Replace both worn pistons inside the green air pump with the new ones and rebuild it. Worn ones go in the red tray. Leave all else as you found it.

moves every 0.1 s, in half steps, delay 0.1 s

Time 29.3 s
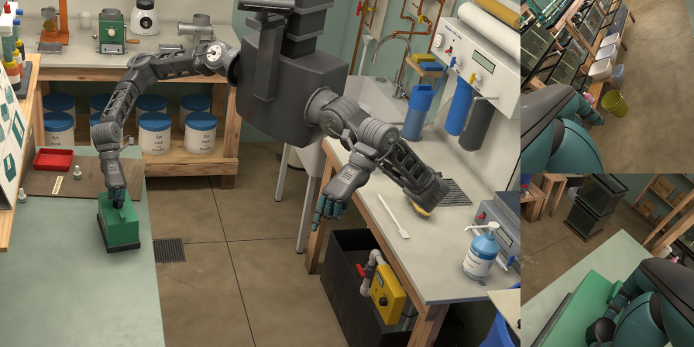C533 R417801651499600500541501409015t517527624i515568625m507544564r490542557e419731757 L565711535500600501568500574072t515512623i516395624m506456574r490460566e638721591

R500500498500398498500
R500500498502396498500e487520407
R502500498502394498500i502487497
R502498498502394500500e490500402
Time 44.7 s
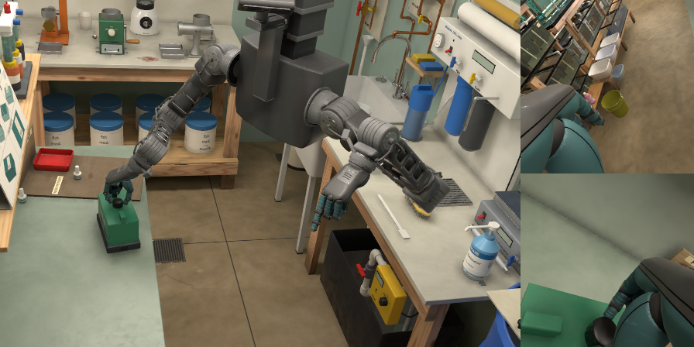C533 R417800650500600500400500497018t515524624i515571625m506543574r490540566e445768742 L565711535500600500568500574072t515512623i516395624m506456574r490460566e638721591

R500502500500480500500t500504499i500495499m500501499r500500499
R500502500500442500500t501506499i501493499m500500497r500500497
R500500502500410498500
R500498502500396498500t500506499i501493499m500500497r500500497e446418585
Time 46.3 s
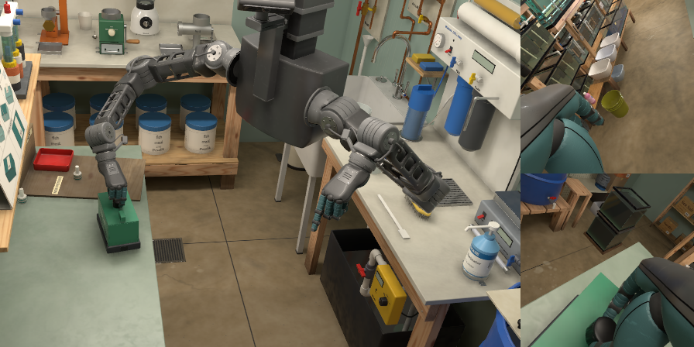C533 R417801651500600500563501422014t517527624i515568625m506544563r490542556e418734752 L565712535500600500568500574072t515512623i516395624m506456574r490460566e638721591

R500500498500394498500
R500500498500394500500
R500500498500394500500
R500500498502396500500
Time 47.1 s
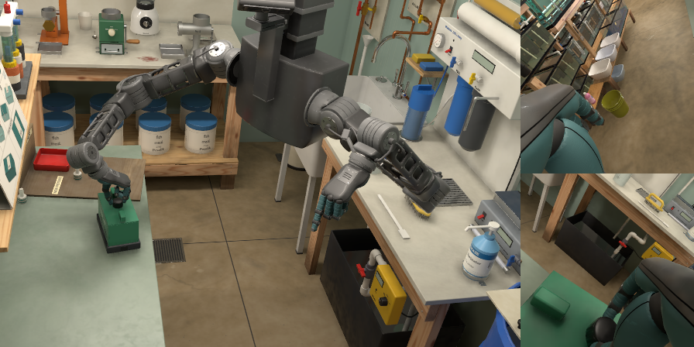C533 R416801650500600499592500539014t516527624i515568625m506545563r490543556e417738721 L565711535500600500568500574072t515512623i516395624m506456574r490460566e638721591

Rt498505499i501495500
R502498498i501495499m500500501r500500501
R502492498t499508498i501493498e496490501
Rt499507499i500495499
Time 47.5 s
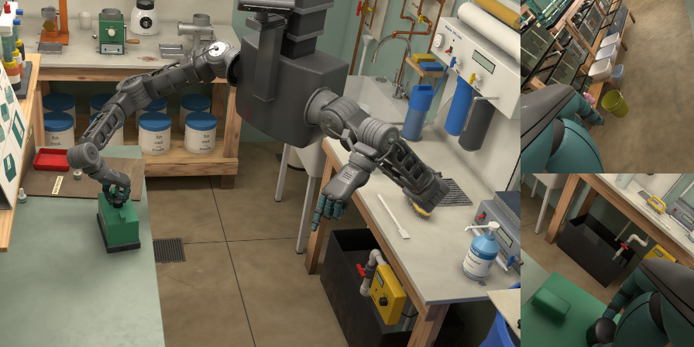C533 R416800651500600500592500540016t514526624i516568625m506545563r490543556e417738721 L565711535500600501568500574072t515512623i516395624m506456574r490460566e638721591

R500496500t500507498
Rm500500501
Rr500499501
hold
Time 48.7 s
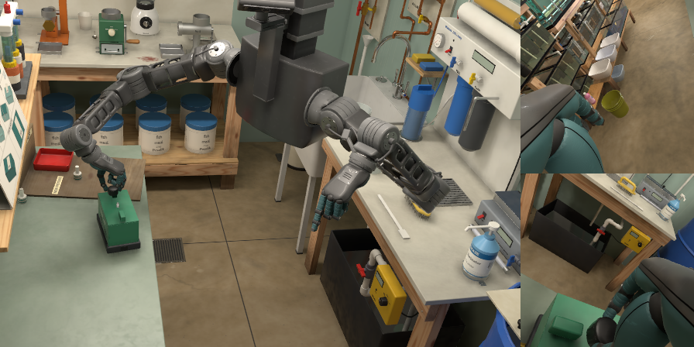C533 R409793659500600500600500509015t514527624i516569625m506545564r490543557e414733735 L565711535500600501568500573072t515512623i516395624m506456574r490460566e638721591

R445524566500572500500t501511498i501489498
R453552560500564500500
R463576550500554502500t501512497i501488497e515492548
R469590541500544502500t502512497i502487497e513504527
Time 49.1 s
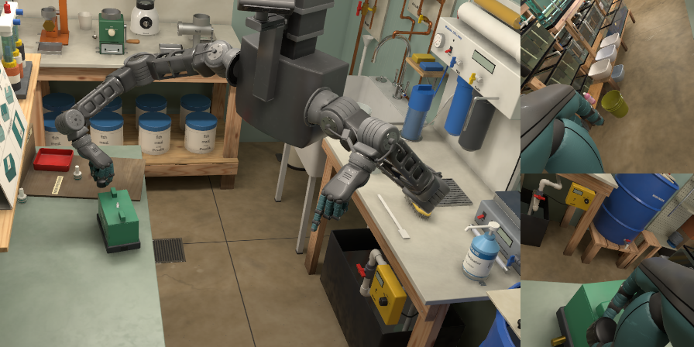C533 R398797672501600500592500462015t514527624i515569625m506545563r490543556e417729754 L565712535500600501568500573072t515512623i516395624m506456574r490460566e638721591

R478596528500530500500t502514496i502485496e511522504
R489602516500516500500t502516495i502484495
R495590505500506502500t502518495i502483495
R500572502
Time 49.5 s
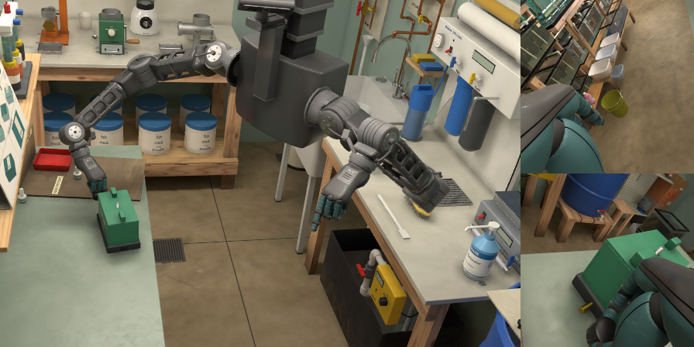C533 R392819680501600500577499436014t515527624i515568625m506545563r490543556e419734756 L565712535500600501568500574072t515512623i516395624m506456574r490460566e638721591

R500548500t501517495
R500528500t501511497i502490497
R500512500t501507499i501493499
hold
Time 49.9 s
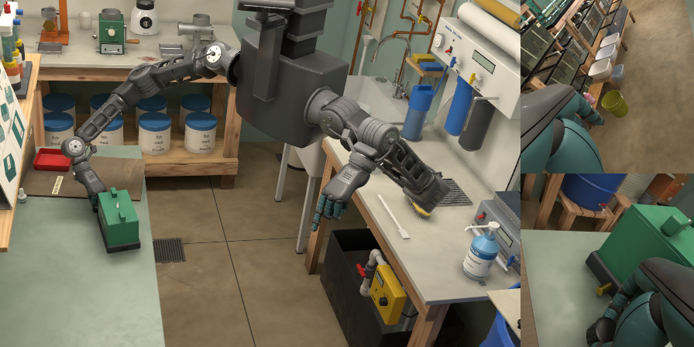C533 R392831680500600500577500436014t515527624i515568625m506545563r490543556e421740752 L565711535500600500568500574072t515512623i516395624m506456574r490460566e638721591

hold
Rt501510498i501490498
Rt501512497i501488497
Rt501515496i502485496 Le495508497
Rt501516495i502484495 Le487518493
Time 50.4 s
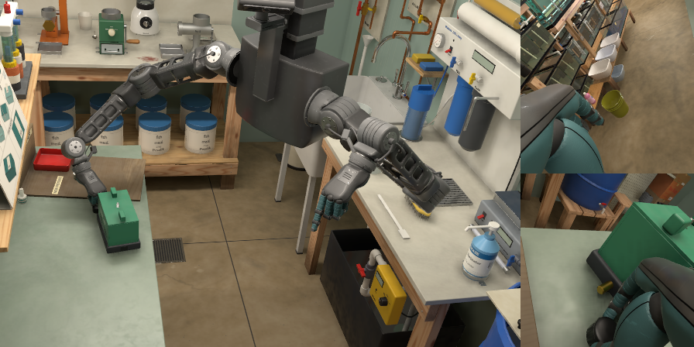C533 R392831680500600500577500436015t515527624i515569625m506545563r490543556e421740752 L565711535500600500568500574072t515512623i516395624m506456574r490460566e638721591

Rt501518495i502483495 Le480526490
Le474528486
Le470530486
Le470532488
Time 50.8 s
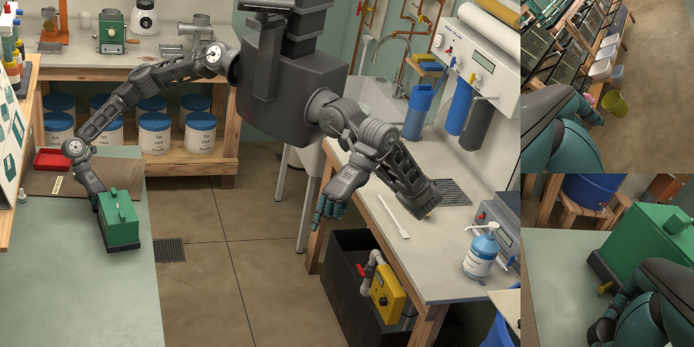C533 R392831680500600500577500436014t515527624i515568625m506545563r490543556e421740752 L565711535500600500568500573072t515512623i516395624m506456574r490460566e634726589

Rt501514496i502487497 Le464532486
Rt501508498i502492499 L500502500e460532486
Rt500507498i501493499 Le469524490
hold
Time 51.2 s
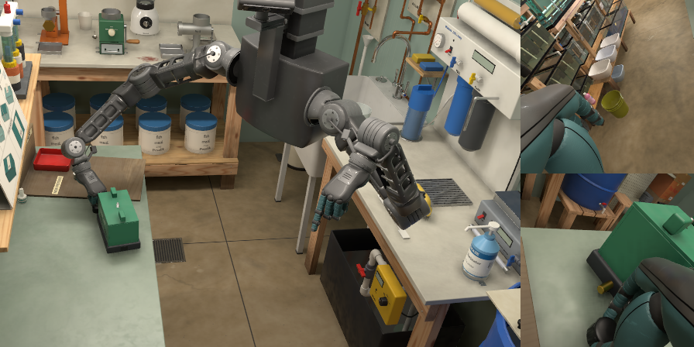C533 R392831680500600500577500436015t515527624i515569625m506545563r490543556e421740752 L565712535500600500568500573072t515512623i515395624m506456574r490460566e627733586

hold
hold
Rt500506499i501494499 L478512518502502500500t500496501i500504501e513496507
R500502500t500502500i500498500 L452526535502504502500t500488501i500511501e528488514
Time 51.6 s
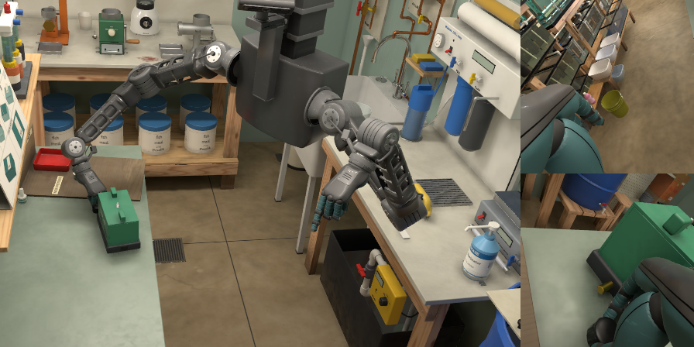C533 R392831680500600500577500436015t515527624i515569625m506545563r490543556e421740752 L564712536500600500568500573071t515512623i515395624m506456574r490460566e625734585

Rt500499500i500501500 L435538548502506502500t500488501i500512501e528488514
R500498500t500497500i500503500 L426544554504506503500t500487500i500513500
R500472500t500495500i500505500 L421546557504506503500t500488500i500513500
R498440498t500494500i500505500m500499505r500498504 L421546557504508503500t500487500i500513500
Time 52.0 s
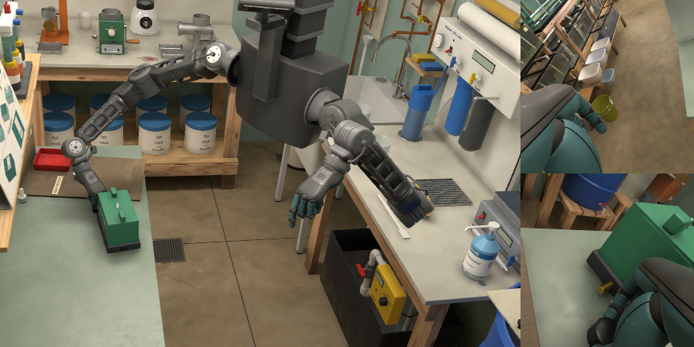C533 R392831680500600500577500436019t515524624i515571625m506545563r490543556e421740752 L550720546499600503571499570048t515497624i516410625m506456574r490460566e629732588

R498414498500506498500t500496500i500503500m500499506r500497506 L421546557504508503500t500486500i500513500
R503404495500516498500m500500506r500498508e491444541 L421546555503506505500t500488500i500512500
R512404490503538496500m500500506e497434553 L421546555503506505500t500490500i500511500
R519414486504562493500m500500505r500500504 L419546557505508503500t500492500i500504500
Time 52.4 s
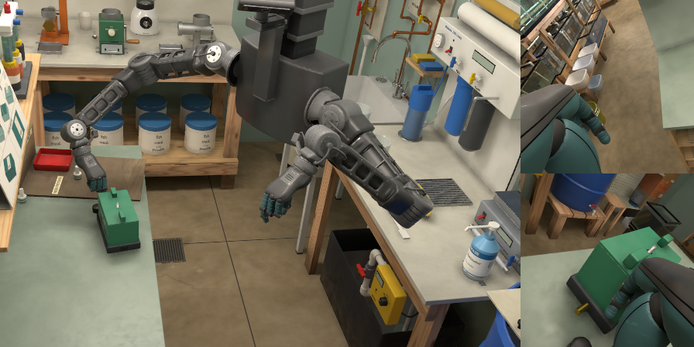C533 R393812679501600501571500429025t515520624i515575625m506544569r490540563e419731759 L532730558497600505574499567025t515481624i516427625m506456574r490460566e628731586

R522438482502576490500m500500502 L421546557505508503500t500498500i500504500e458510475
R522460482500578490500i500499500m500500502 L421546555503506505500t500497500i499502500e441536480
R522476482496576489500r500500501 L423544556503506505500t500496499i500506499r500500499e431548486
R522486484496572491500 L428542552504506503500t500498500i500501500r500500499
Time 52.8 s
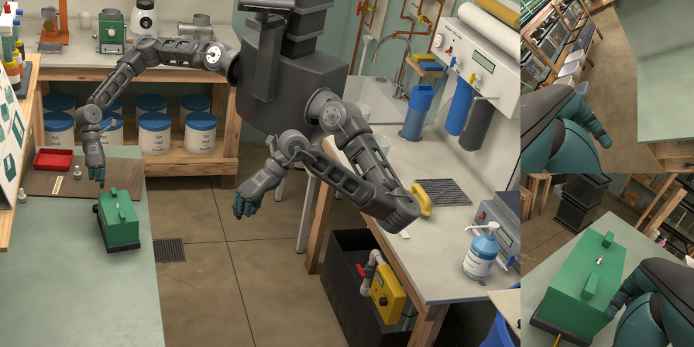C533 R398800676508600500524498403025t515519624i515575625m506543573r490540565e421718771 L515740570496600508578499563017t515476624i515431625m506456574r490460566e619733581

R519492486497562493500m500500501 L438538544504506503500t500490498i501510498m500500499
R517492489497552493500 L450530537502506502500t500501500i500498500m500500501r500500501
R514492491495546493500 L457526532502504502500m500500501r500500501
R512494490497544493500 L457526532502504500500m500500501
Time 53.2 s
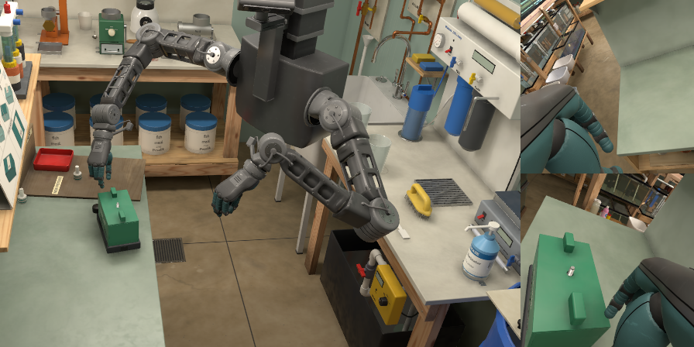C533 R402798673512599494480496402024t515519624i515575625m506543574r490540566e423711776 L502748580495599510580499559010t515471624i516436624m506456574r490460566e606742579

R512494490497542493500 L457526532502504500500i499498501
R513494488497542495500 L457524530502504502500
R514494491499544496500 L457524530
R515492489499548494500 L452528533502504502500
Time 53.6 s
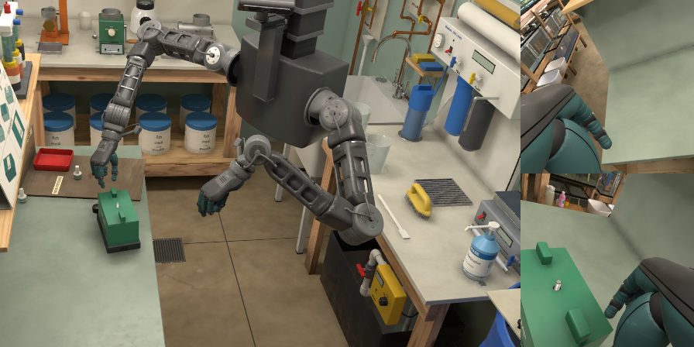C533 R405797670513598488451496413024t515519624i515575625m506543574r490540566e424709777 L493753586494599511582498557016t515475624i515431626m506456575r490460566e597747580

R515490487497556493500 L445534540504504503500
R517490487495562493500 L438538544504504503500
R517488485495564493500 L430540551504506503500
R517490487497558493500 L426544554504508503500
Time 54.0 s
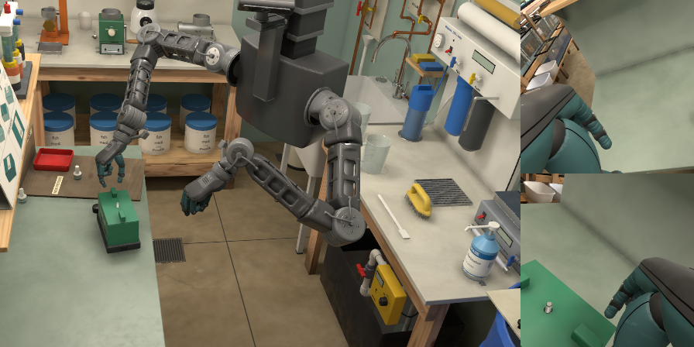C533 R408795668512597481419498441024t515519624i515575625m506543574r490540566e424711776 L480761595493599514584498555016t515475624i515431626m506456574r490460566e586753583

R512494492499536496500 L423546556504508503500
L421546557504506503500
R498500500500502500500 L418546559504506503500
L421546557504506503500
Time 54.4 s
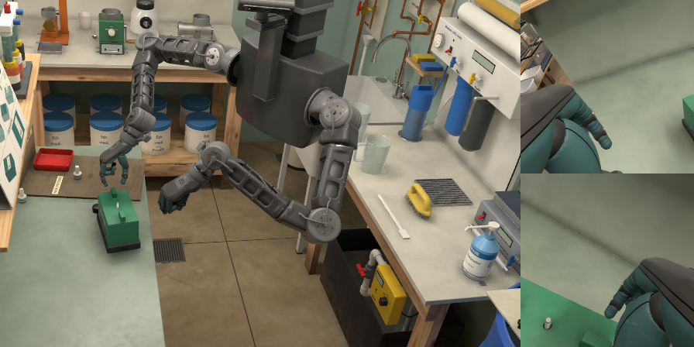C533 R410793666510597478408500460024t515519624i515575625m506543574r490540566e423716774 L463771607493598517587498550016t515475624i515431626m506456574r490460566e571759588

L423546556504506503500
L423546558503508505500
L421546557503508505500
L421546557504506503500
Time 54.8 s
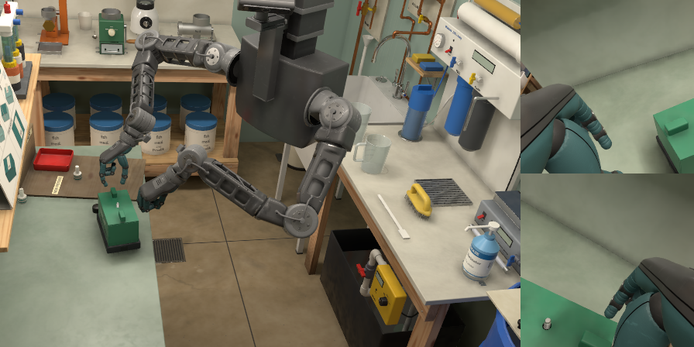C533 R410794666510597478408500460024t515519624i515575625m506543574r490540566e423717774 L446781620492598520589499545016t515475624i515431626m506456574r490460566e557762596

L421546557504506503500e440498541
L426546554501506504500e443494539
L438538544502506502500
L452528535502504502500
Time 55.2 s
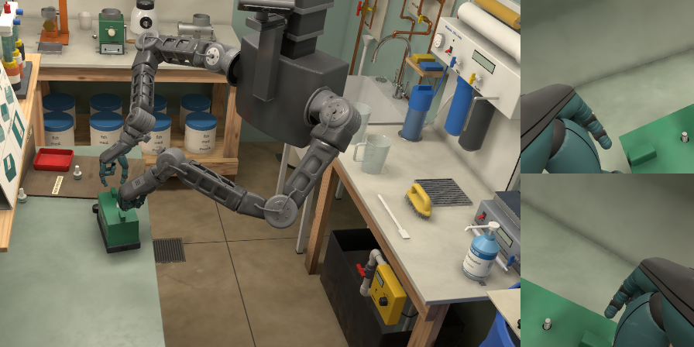C533 R410793666510597478408500460024t515519624i515575625m506543574r490540566e423717774 L430791631491597522591499541016t515475624i515431626m506456574r490460566e544762605

L474514519502502502500
L493506507
hold
hold
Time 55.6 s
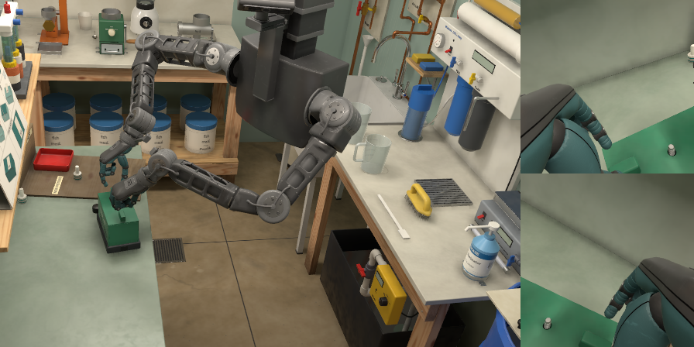C533 R410794666510597478408500460024t515519624i515575625m506543574r490540566e423717774 L425793635491597523592500539016t515475624i515431626m506457574r490460566e539761610

R500518502500502500500t500505500i500494500 L499520504
R500536502 L496540507
R502542502 L499546506
R500534502t500502499i500496499 L500538502502500502500
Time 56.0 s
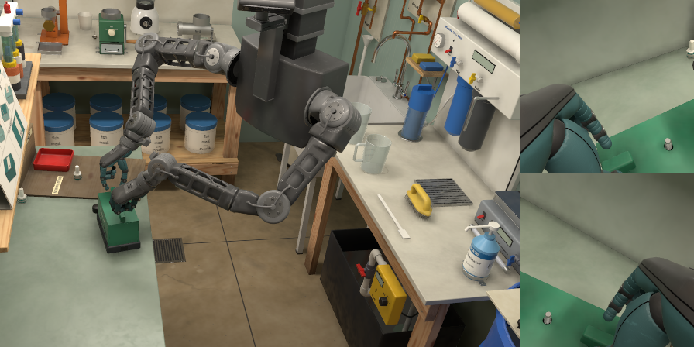C533 R410798666510597478408500461018t515524624i515570626m506543574r490540566e423719773 L424799636491597523592500539016t515475624i515431626m506457574r490460566e539762611

R500520500t501508498i502491498m500500498r500500498 L500522500
Rt500503499i500496499m500501500r500500499 L500508500
Rt501508499i501492498m500500498r500500498
Rt501512497i502487496m500500497r500500497
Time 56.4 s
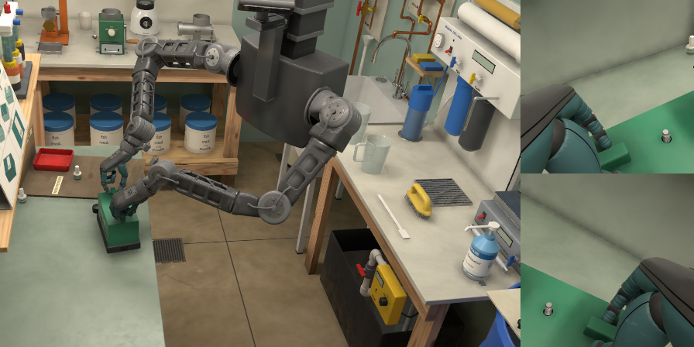C533 R410802666510597478408500461010t515529623i516564624m506544573r490540565e423721772 L424803636490597523592500539016t515475624i515431626m506457574r490460566e540763612

Rt499500501i499503501m500500501r500500501 Lt500496501i500506500
Rt499493502i499506502
Rt500505499i500494499m500500502r500500502 Lt500495500i501507500
R500500500t502521493i503478492m500500497r500501498 Lt500494500i501507500
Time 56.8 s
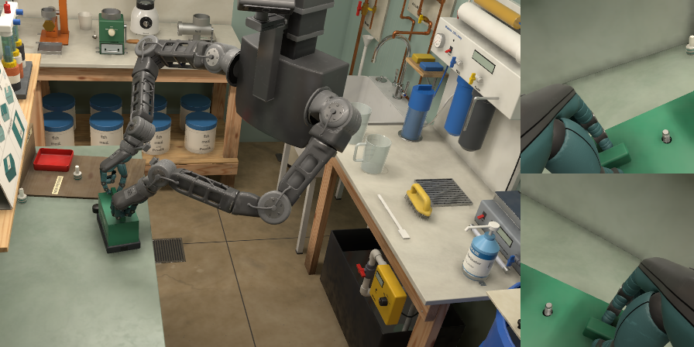C533 R410802666510597478408500461010t515529624i515565625m506543573r490540565e423721772 L424803636490597523592500539010t515472625i515436626m506456574r490460566e540764612

Rt504532487i506469486r500500497 Lt500494500i500502500
Ri505473487m500500497r500500497 Lt500495500i500500499
Ri505473487m500500497r500500497 Lt500494500
Rt503527488m500500497r500500497 Lt501489496i503516495m500500498r500500499
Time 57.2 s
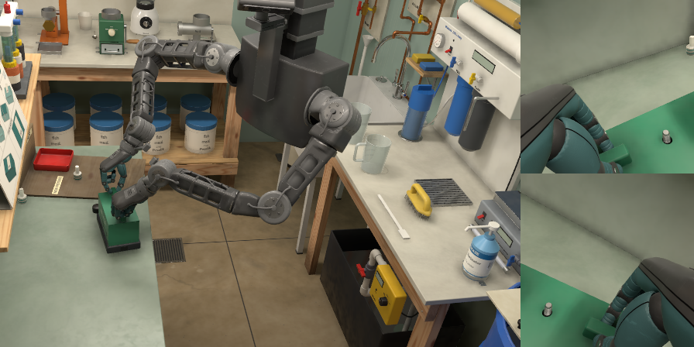C533 R410802666510597478408500461001t516535623i516560624m507544570r490540562e423721772 L424803636490597523592500539004t515466625i515438626m506456575r490460566e540763612

Rm500500497 Lt503478490i505529489m500500497r500500497
Rm500500497r500501497 Lt504469484i507537482m500500497
Li506535483m500500497r500500497
Rm500500497r500501497 Lt504468485i507533483m500500497r500500497
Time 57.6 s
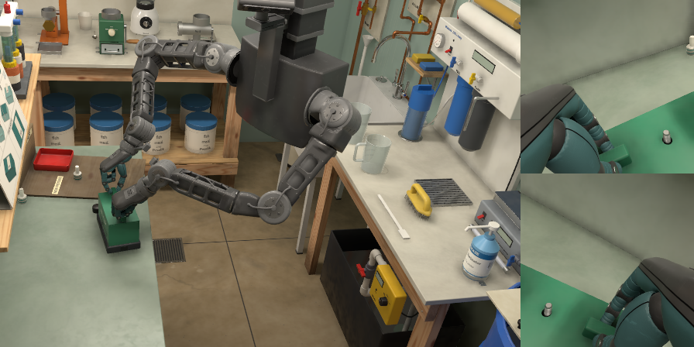C533 R410802666510597478408500461001t516535623i517560624m507544566r490541559e423721772 L424803636490597523592500539002t515465624i516441625m506456572r490460564e540763612

Lm500500497r500500497
R500498500 L502496500m500500497r500500497
R500492500m500501499r500501499 L502492500
R500484500 L500484500m500500497r500499497
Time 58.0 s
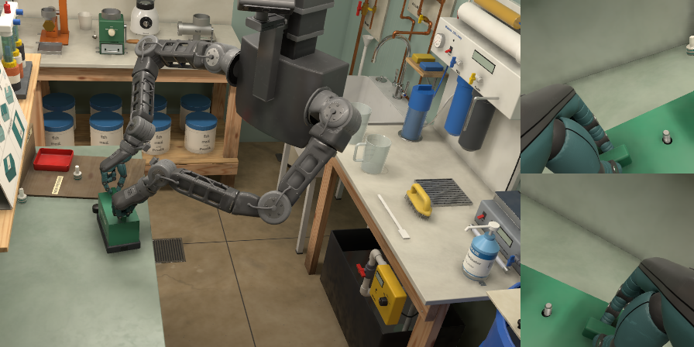C533 R410802666510597478408500461001t516535623i517560624m507544564r490542556e423721772 L424803636490597523592500539002t515466624i516441626m506456568r490460560e540764612

R500472500 L500472500
R500452500 L500450500m500500497r500499498
R500430500 L500430500
R498416498 L498416500m500499498r500499498e481476482
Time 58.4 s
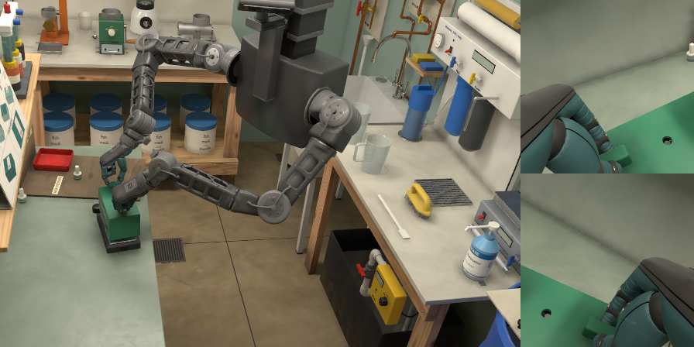C533 R410794667510597478408500461002t516535623i517560624m507545563r490543556e423718774 L424795636490597523592500539002t515466624i516441626m507456565r490458557e539763611

R498410498 L498410498
R498410491 L500410492
R496418479500496500500 L502418482500496498500
R490448449500488500500 L503446456500488498500
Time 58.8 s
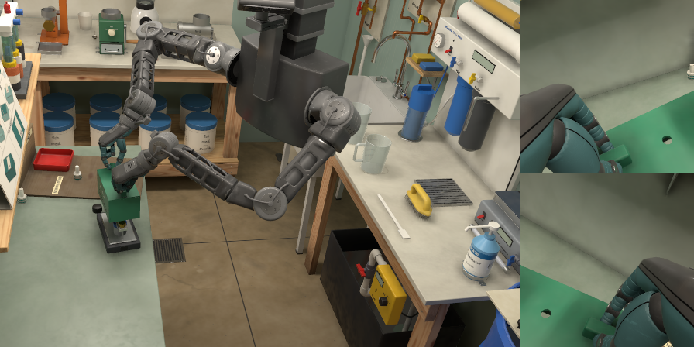C533 R410777666510597478408500461002t516535623i517560624m507545563r490543556e423709776 L424778635490597523592500539002t515466624i516441626m507455564r490458556e536758608

R486478418500482500500e474568446 L504476429500482500500
R486496401498478500500e473578425 L508496414498480500500
R482498398498478502500e476572417 L506498413498480500500
R482500400500478500500e479562412 L503500415500478500500
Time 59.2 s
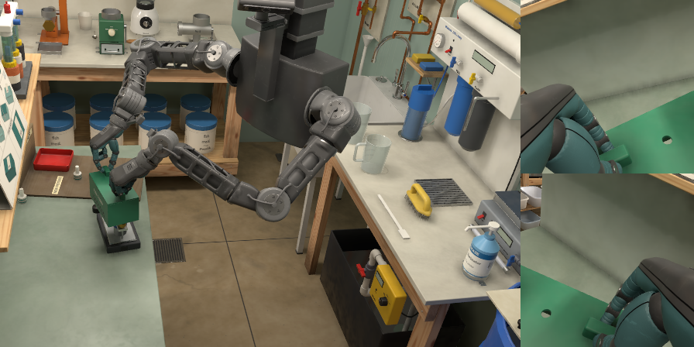C533 R407770648513597479414500448002t516535623i517560624m507545563r490543556e419720766 L425771620487597521586500552002t515466624i516441626m507455564r490458556e537755603

R484500401500478500500 L505502417500478500500
R484500399500478502500 L505500417500478500500
R484500399498480502500 L505500417500478500500
R484498399498480500500 L505498417500478500500
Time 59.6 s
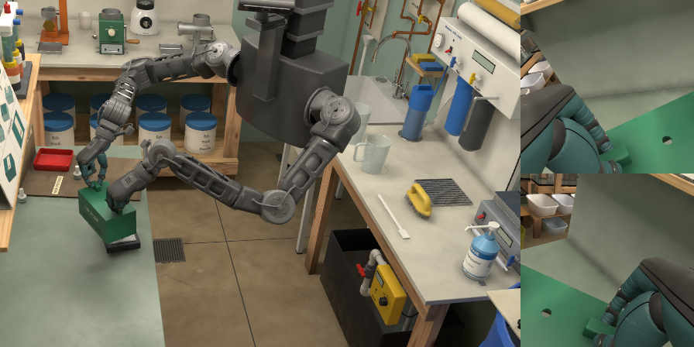C533 R404770626516597482424500435002t516535623i517560624m507545563r490543556e415732746 L427771601484597519576500565002t515466624i516441626m507455564r490458556e539754599

R486500399500478500500 L503498417500478500500
R487500397500478502500 L503498419500478500500
R487500397498478502500 L503500419500478500500e502484482
R486506399498478500500 L502508421498480500500e502484482
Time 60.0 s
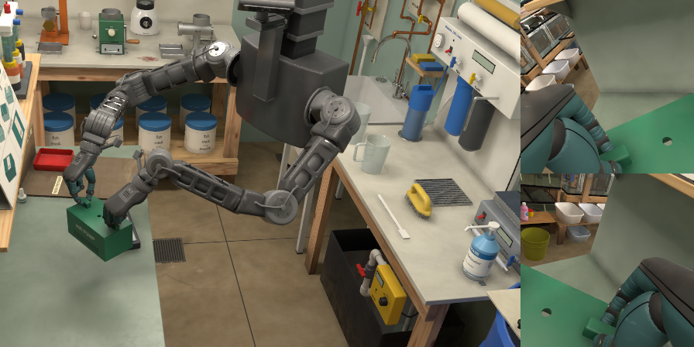C533 R401770604519597485436501423002t516535623i517560624m507545563r490543556e416736724 L428771583481597516564500577002t515466624i516441626m507455564r490458556e540752596

R487516405498480500500t504527488 L501516427498480500500
R491544433498488502500 L500544449500486500500
R497574465500494502500e520514463 L501572474500492500500
R500592490e517522485 L501592494
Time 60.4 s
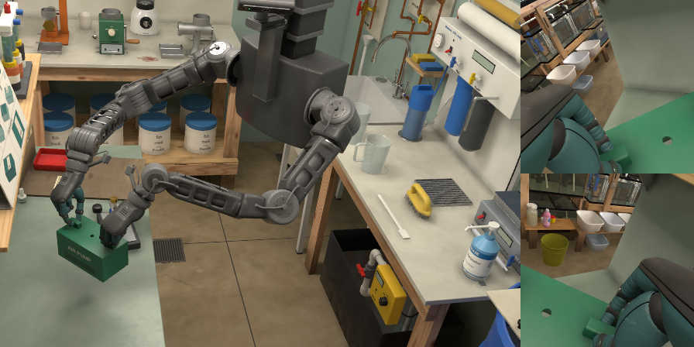C533 R399774588521597486445500416002t516536623i517560624m507545563r490543556e419736705 L428775570480597513555500584002t515466624i516441626m507455564r490458556e540750594

R498592500 L500592502
R500594502498500500500 L500592502
R502592502 L500590502
R502582502 L500580502
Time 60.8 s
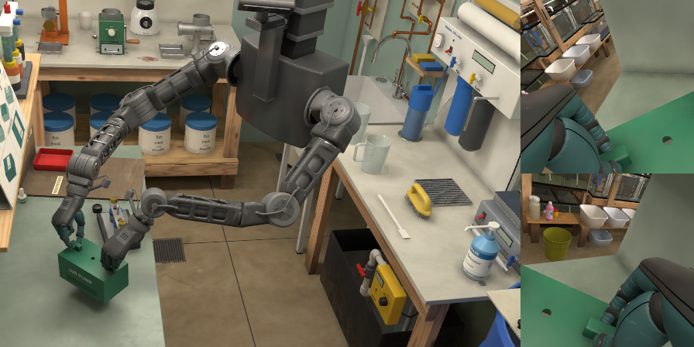C533 R399797586521597487446500416002t516536623i517560624m507545563r490543556e424741702 L428798569480597513554500584002t515466624i516441626m507455564r490458556e542755598

R500566502 L498564502
R500544500 L498544502
R500524500 L500524500
R500510500 L498508500
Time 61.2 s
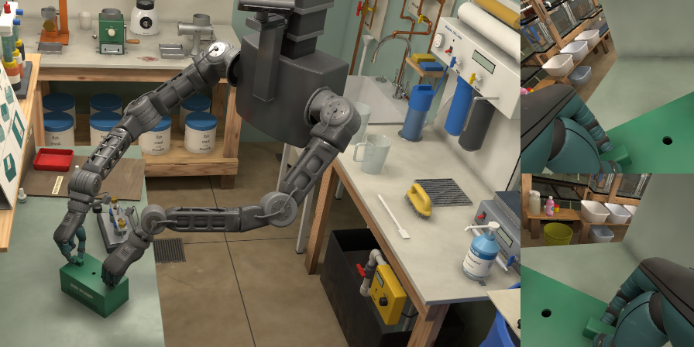C533 R400809587521597487446500416002t516536623i517560624m507545563r490543556e428746700 L428810569480597513554500584002t515466624i516441626m507455564r490458556e541757601

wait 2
R504506503
R504508503t503521492i503479491 L502506502t504475490i505525489m500500499r500499500
Rt501507498i501492498 Lt501491497i501509497r500499500
Rt500499500i500501500 Lt500501500i500499500m500500501r500501500
Rt500497500i500503500 L503508505t500503500i500497500m500500501r500501500
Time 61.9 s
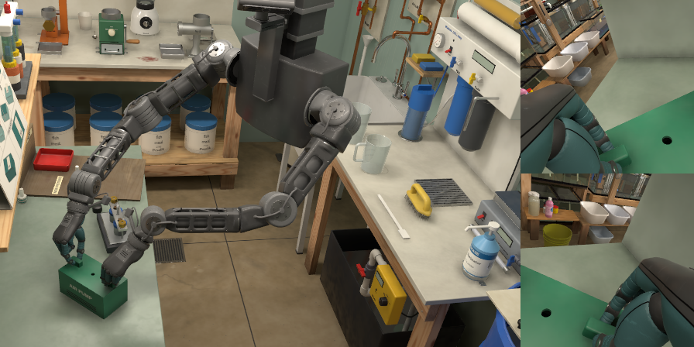C533 R399809586521597486446499416003t516535623i517561625m507545563r490543556e428746699 L428810569479597513554500584003t515466624i516441626m507455563r490457556e541757602

R503504505t500495500i500505500 L503502505t500505500i499495500
R500478508500502500500t500491500i499507500m500499505r500498504 L502476500t500509500i499491499m500502503r500501504
R500452518500506502500t499492501i498507501m500500506r500497506 L505446495498500500500t500507500m500501503r500501506e510490480
R506454552503518505500i498503501m500500506r500498508 L531442488496500497500t500503500i500496500m500503505r500500507
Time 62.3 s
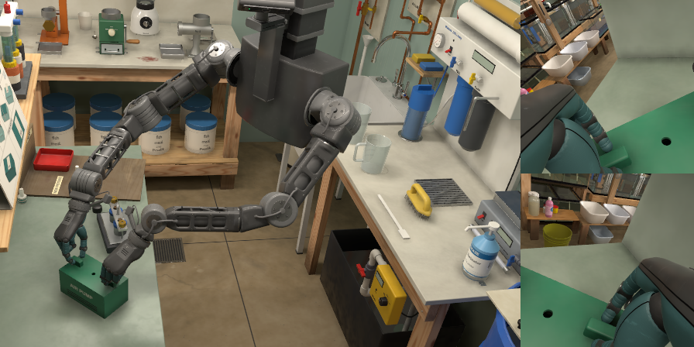C533 R400807587520597486445499416013t516528623i516568625m507544566r490541558e427746700 L428807570479597513554500584013t515473624i515433625m507456566r490459558e541757601

R514476589507528504500m500500506e472502594 L566454485495500493500m500500507r500501506
R520490608509534504500i500499500m500500502r500500504 L591472484494500489500i500501500r500501504
R518490610509534504500m500500502 L595476483494500489500r500501503
R518490608509534504500m499500502 L598480479494500489500i500501500m499500502
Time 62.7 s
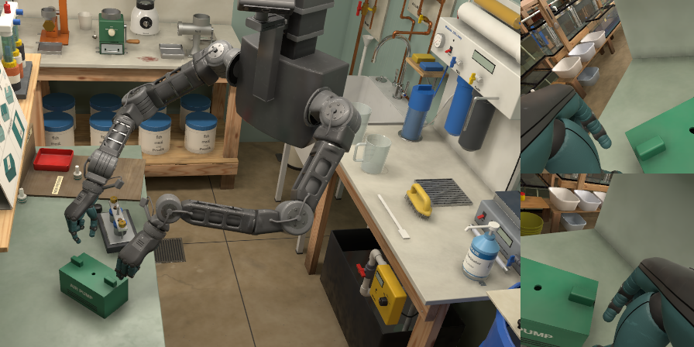C533 R402801603515598487431501427017t515524624i515570626m507544572r490540564e422747718 L440799567484598509554501584016t515475624i515431626m507457572r490460564e552759595

R518492610509536504500 L598482481494500489500
R518492610509536504500 L598482481494500489500m500500501e581496474
R516490610511534504500m500500501 L598482481494500489500e581490474
R518492610511534504500 L598482479494500489500e580488478
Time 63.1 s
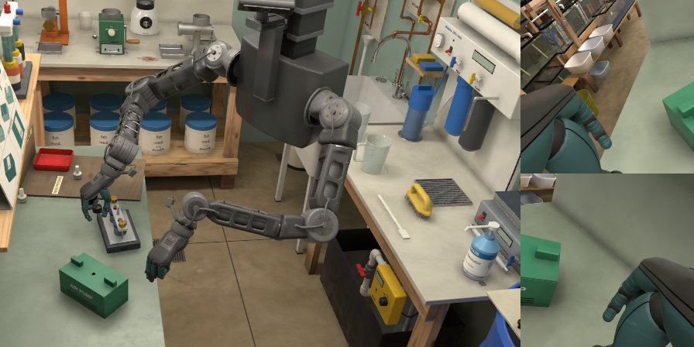C533 R405799630507599490413502450017t515524624i515569626m506544573r490540565e422746737 L464794563492600504554501584015t515475624i515431626m506457574r490460566e570760590

R518492610511536504500 L593482483494500491500e577486483
R516492610511536504500 L579484486494500491500e564484487
R515492607511534504500 L557488489495500493500
R512494592509528504500r500500501 L530494494499500496500
